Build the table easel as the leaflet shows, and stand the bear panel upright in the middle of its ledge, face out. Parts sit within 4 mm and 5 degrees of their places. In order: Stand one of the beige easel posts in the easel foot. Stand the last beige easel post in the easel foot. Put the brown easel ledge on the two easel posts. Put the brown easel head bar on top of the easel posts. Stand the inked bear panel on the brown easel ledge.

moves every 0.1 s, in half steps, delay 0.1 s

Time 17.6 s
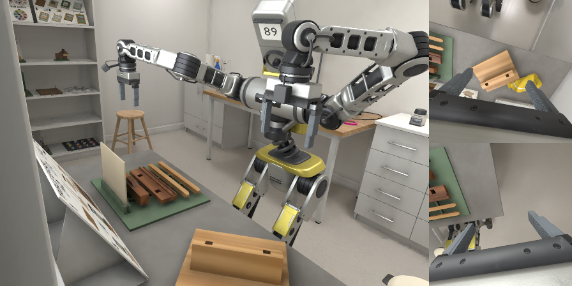C521 R416573553500600500435500576110e478528516 L544553408500600500565500424110e614505426

hold
R500496500 L500496500
R500486500e500486500 L500486500e500486500
R500474500e500472500 L500474500e500472500
R500462500e500462500 L500462500e500462500
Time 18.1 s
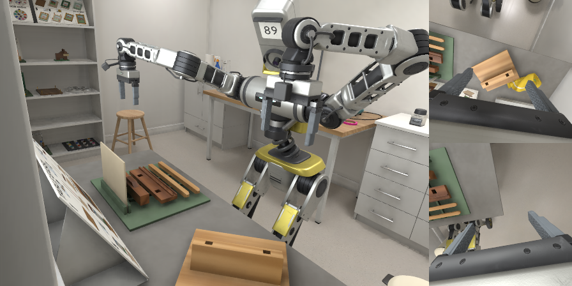C521 R416571553500600500435500576110e478527516 L544551408500600500565500424110e614504426

R500452500e501458502 L500452500e498458501
R500448500e501454502 L500448500e499456503
R500454500e500456500 L500454500e500458500
R500460500e500458500 L500460500e500458500
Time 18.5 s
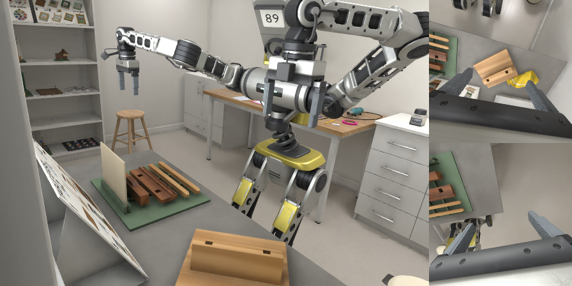C521 R416560553500600500435500576110e478518517 L544541408500600500565500424110e613495426

R500462500e500460500 L500462500e500458500
R500460500e500460500 L500460500e500458500
R500458500e500458500 L500458500e500458500
R500456500e500458500 L500458500e500458500
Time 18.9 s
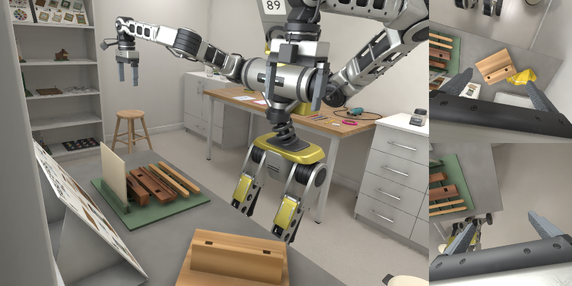C521 R416552553500600500435500576110e478509517 L544532408500600500565500424110e613486426

R500458500e500458500 L500460500e500458500
R500460500e500460500 L500460500e500458500
R500460500e500460500 L500458500e500460500
R500460500e500460500 L500460500e500460500
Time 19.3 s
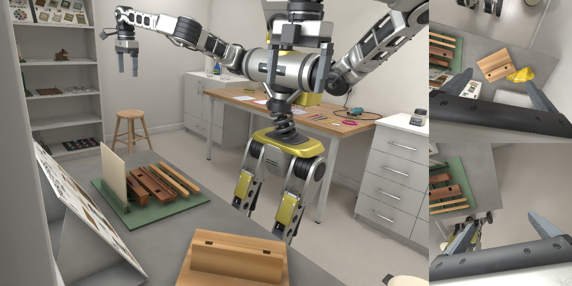C521 R416542553500600500435500576110e478500517 L544523408500600500565500424110e613477426

R500464500e500460500 L500464500e502462499
R500474500e501466497 L500472500e502464496
R500486500e501480497 L500486500e502478496
hold
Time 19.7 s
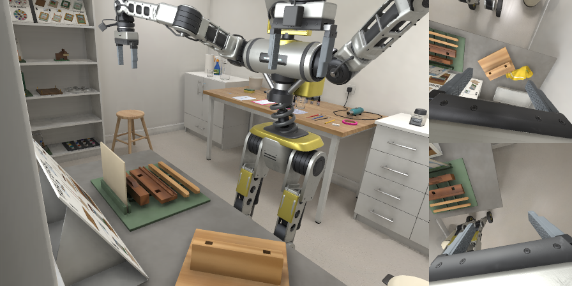C521 R416536553500600500435500576110e478491516 L544516408500600500565500424110e614468426

hold
hold
hold
R500498500
B505500495
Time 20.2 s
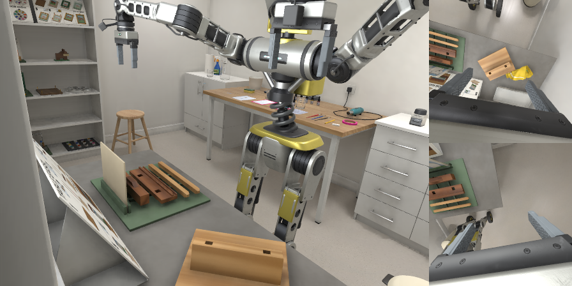C521 R416536553500600500435500576110e478491516 L544516408500600500565500424110e614467426

B518500482
B534499467
R493504497 L490502497 B543498459
R494504499 B542498460
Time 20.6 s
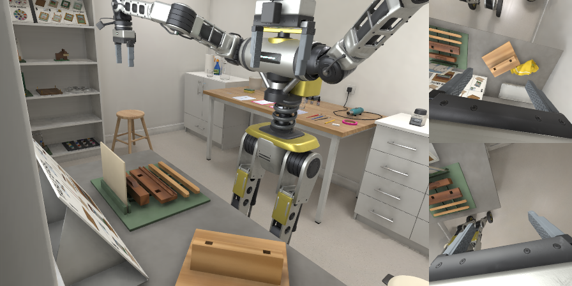C521 R411535557500600500440500580110e472490517 L529516404499600500560500420110e603467419

B530499471
R505496503 B513500487
R506496500 L510498502
hold
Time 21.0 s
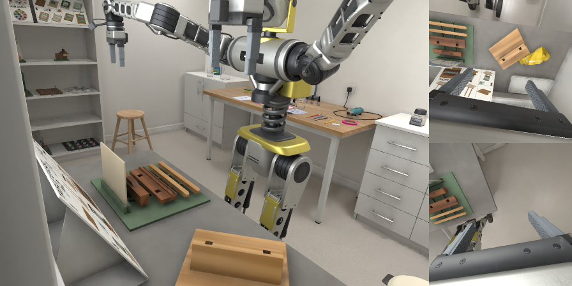C521 R404536562501600500446500584110e460490518 L510516401500600500554500416110e582467409

hold
hold
hold
hold
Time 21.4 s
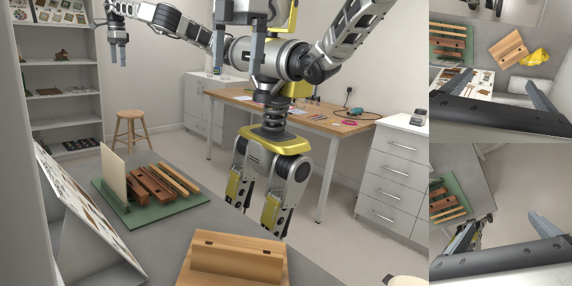C521 R405536562500600500446500584110e461490518 L511516401500600500554500416110e583467410

hold
L501502499
L503504494499502501500
L506506489497506500500
L511508485496510501500e511502501
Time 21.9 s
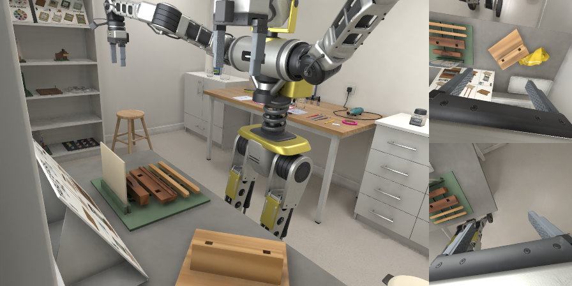C521 R405536562500600500446500584110e461490517 L512516401499600499554500416110e584468409

L512512481494512503500e517502501
L517516477494516503500e523506498
L521522473493520501500e526510496
L524526470491522502500e529512496
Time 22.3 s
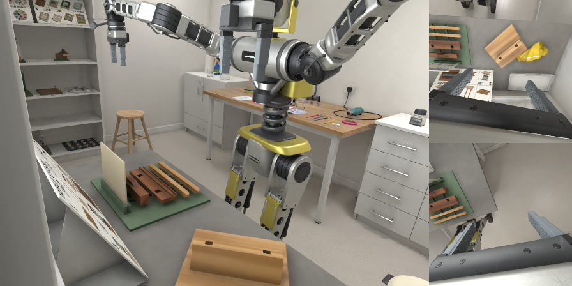C521 R405535562500600500446500584110e461490517 L515519396498600496546497411110e587469409

L526528469489526502500e531514496
L527532467489532502500e534518496
L530538467489536499500e536522495
L530542470489540499500e538526495
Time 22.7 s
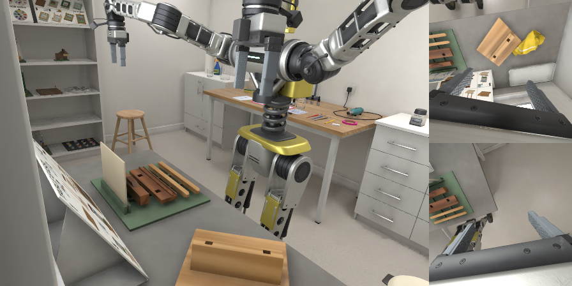C521 R405536562500600500446500584110e461490518 L520525390495599489527491404110e594472408

L528546474487546501500e540530493
L525552480487550501500e541532495
L520556487486556499500e540536493
L514560495486562499500e539542492
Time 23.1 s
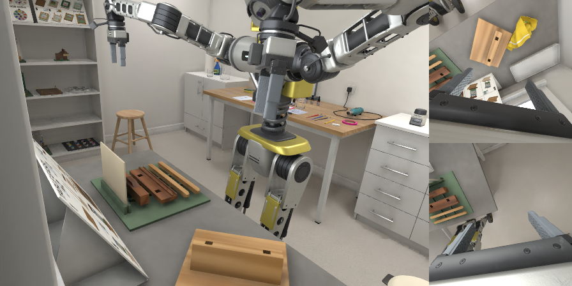C521 R405535562500600500446500584110e461490518 L526536384490598483494482402110e603478407

L508564506484566501500e536548492
L499564517484572504500e534554493
L485564528481580506500e530560491
L467562538477586513500
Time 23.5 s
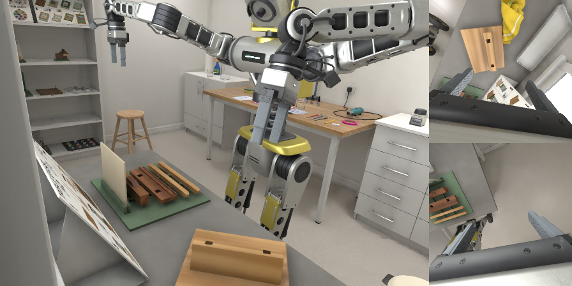C521 R405536562500600500446500584110e461491518 L528549385479595479448471419110e611489405

L442552550472588523500e519584485
L412530555467582538500e509594483
L389502550466566552500e498594483
L376472542472548561500e484592482
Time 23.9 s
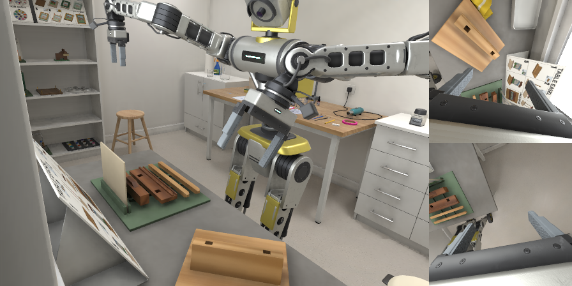C521 R405535562500600500446500584110e461490517 L516560395450585482420447473110e615507402

L374448534478534568500e472586485
L380430531487524572500e461578487
L388418537492522572500e451574488
L397412550498524569500e441568489
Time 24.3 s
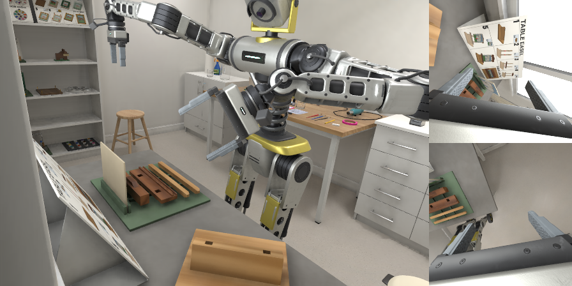C521 R405536562500600500446500584110e461491517 L489550404412547490452412505110e609526398

L410410568500530565500e432562491
L427414589499538561500e425554495
L441424611496546555500e418550499
L456436632491552549500
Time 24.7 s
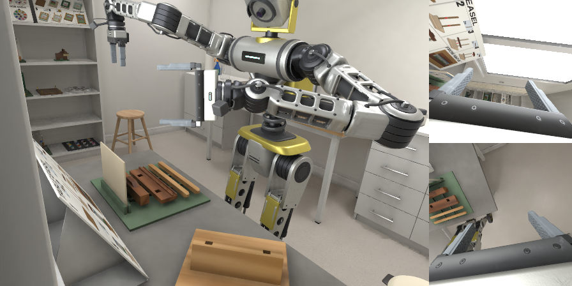C521 R405535562500600500446500584110e461490517 L470531419401501513501401513110e594539396

L472452647485558540500e409534504
L488470659481562533500
L505494669475564526500e406512510
L519514667468566521500e406504515
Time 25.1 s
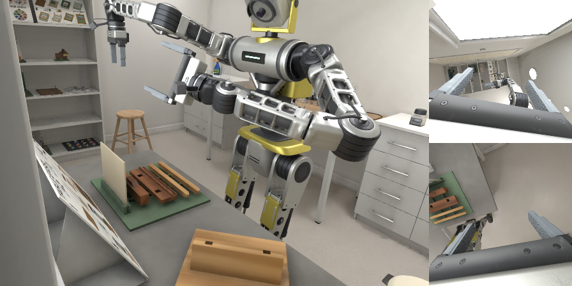C521 R405536562500600500446500584110e461491517 L463521452420475554538409514110e574547397

L529536660461566514500e407496517
L537556648454562506500e408488521
L544576631449558503500e413480523
L546590610443554500500e417476527
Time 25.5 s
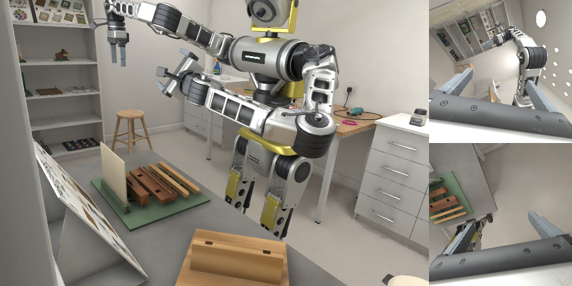C521 R405536562500600500446500584110e461491517 L469527487458488590556419516110e554547401

L543600586439550499500e422476530
L540606561436544498500e426470532
L532608538434536498500e432464532
L522602518434530498500e439464534
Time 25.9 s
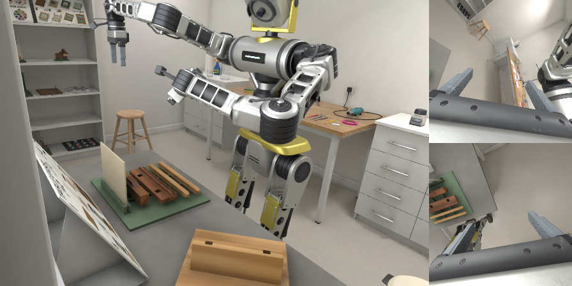C521 R405536562500600500446500584110e461491517 L479549507494531595565429527110e537542408

L513594499433524501500e443462536
L505586485435520503500e449464536
L497576473436514504500e456468535
L490562466440510506500e460470536
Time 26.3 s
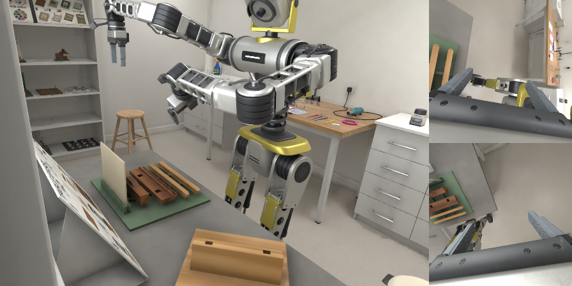C521 R405536562500600500446500584110e461491517 L482570507510572569572447545110e524534416

L486548461446508509500e466472534
L482538460451506509500e472470528
L481528461454502509500e475472529
L480518464460500509500e477478529
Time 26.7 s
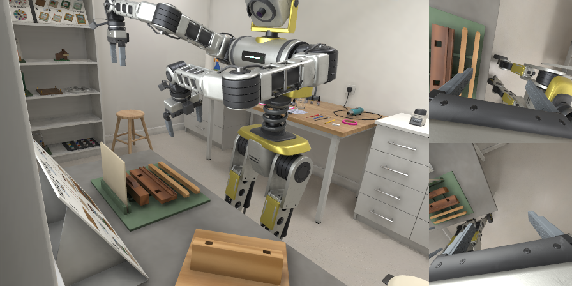C521 R405536562500600500446500584110e461491517 L480581499509594533577472557110e517528423

L482512468467500508500e483480520
L483508472473500509500e486484518
L485504478478500506500e491492514
L489500485486500505500
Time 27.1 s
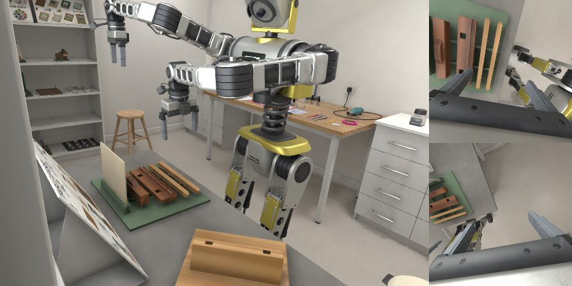C521 R405536562500600500446500584110e461491517 L475584492502600508578493562110e513524427

L495500491491500502500
L497500497
hold
hold
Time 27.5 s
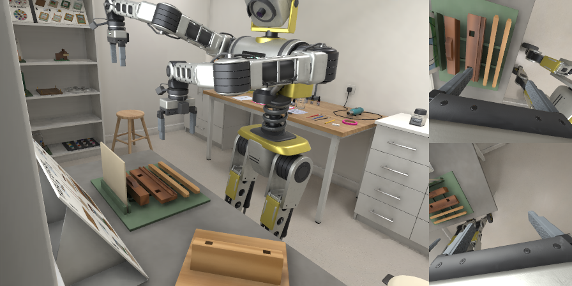C521 R405535562500600500446500584110e461490517 L474584490500600500578500562110e512523429

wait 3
L501500501
hold
hold
L501520499504500504500
L501544499508500509500
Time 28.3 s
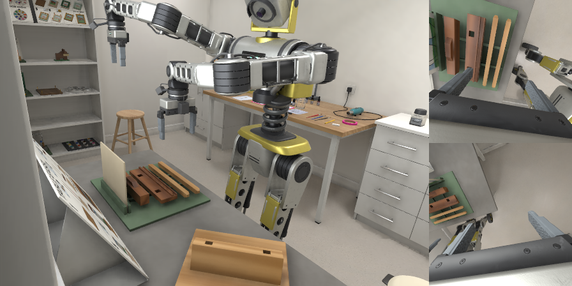C521 R405536562500600500446500584110e461491518 L474584490500600501578500562110e512523429

L503570497515500513500
L501584499520500517460
L502592496523500517460
L502590496522500518460
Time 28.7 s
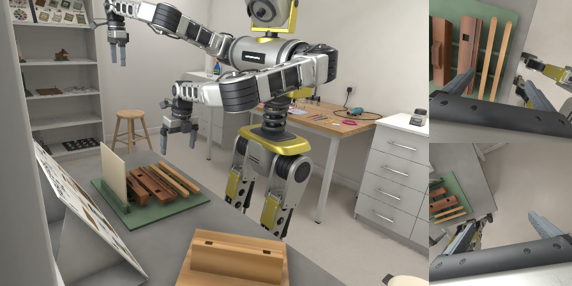C521 R405536562500600500446500584110e461490518 L474600490490599513579500562089e517532424

L500572497516500515460
L499550501512500510462
L499524501
L500508500
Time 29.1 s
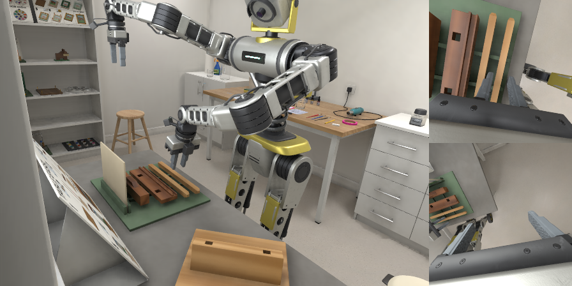C521 R405535562500600500446500584110e461490518 L474614490481595524579500562030e525543419

hold
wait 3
L499514501
L496530501
L497538503
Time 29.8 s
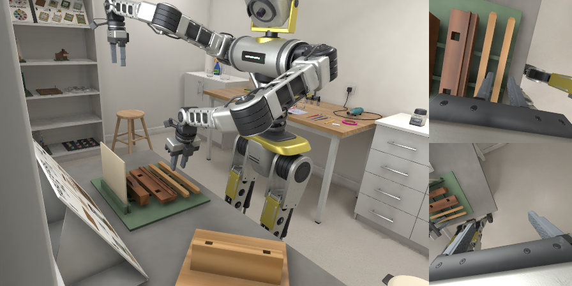C521 R405535562500600500446500584110e461490517 L474615490481595524578501562030e525544420

L497536503
L498534504
L497530503
L499518501
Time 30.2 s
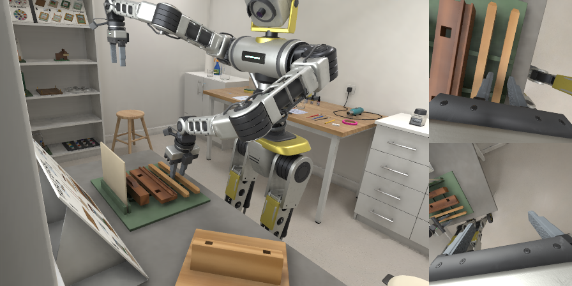C521 R405535562500600500446500584110e461490517 L473623490481595524579500562030e525548422

hold
hold
L500498500500500500477
hold
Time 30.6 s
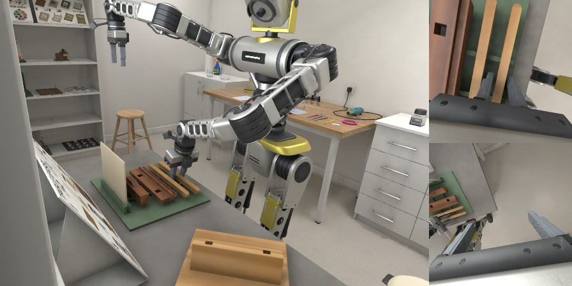C521 R405535562500600500446500584110e461490517 L473626490481595524579500562030e525550423

hold
hold
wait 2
L500478500
L500454500
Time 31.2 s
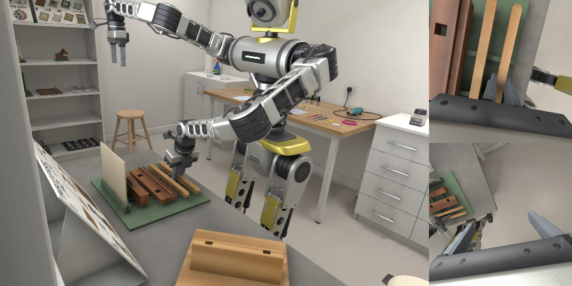C521 R405536562500600500446500584110e461490517 L473625490481595524579500562015e525549423

L499446499
L501454499
L500472500
L500490500
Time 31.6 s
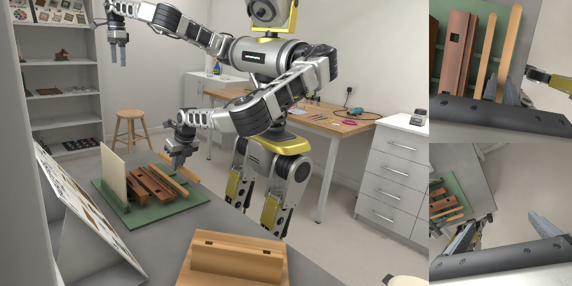C521 R405536562500600500446500584110e461490518 L473615490481595524578501562015e525545420

hold
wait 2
L505486485503500503500
L512470465504498507500
L518464440508494517500
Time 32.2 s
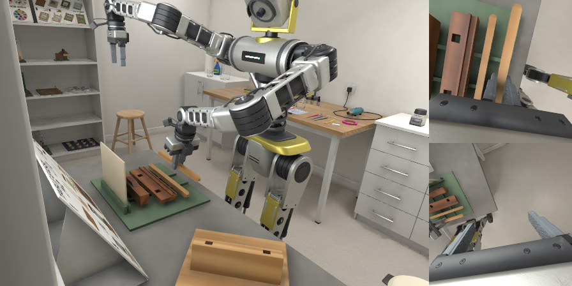C521 R405536562500600500446500584110e461491518 L474613489480595524579501562015e526544419

L525466426513492529500e591484419
L531468421514492533500
L533470421514492533500
L535472419516492532500
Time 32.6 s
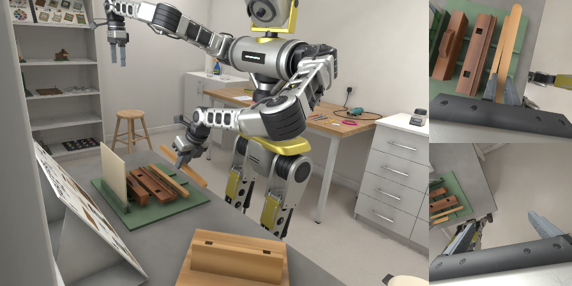C521 R405536562500600500446500584110e461491518 L479606474461587530574510566015e544540403

L536472421515492535500
L538470420515492535500
L539470421514492533500
L540470423514492533500
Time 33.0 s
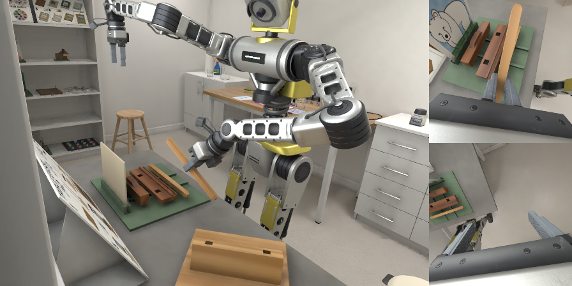C521 R405535562500600500446500584110e461491518 L487599457439571536566520572015e573538394

L543470423515490535500
L546470423515490535500
L546468423514492533500
L546466423515492535500
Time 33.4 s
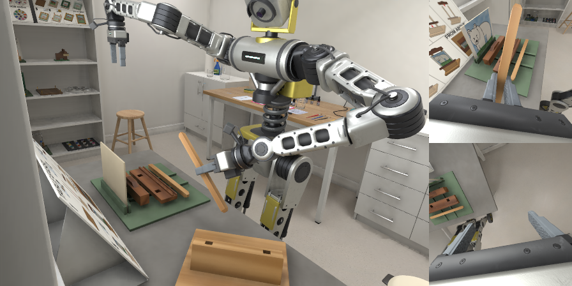C521 R405535562500600500446500584110e461491518 L496593440421549538555527579015e597531395

L549466426515492535500
L553468427515492535500
L553466427515492535500
L554466426515492535500
